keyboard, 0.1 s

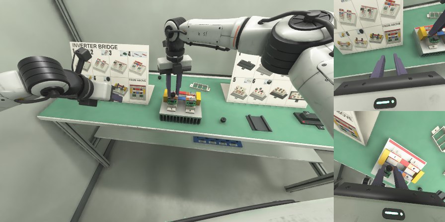R 30 362 457, 0 100 0, 97 0 25, 31. L -213 324 372, 9 77 64, 99 0 -14, 32. Base. Camera 473, 0 73 68, 100 0 0

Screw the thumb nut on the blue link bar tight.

R> q11
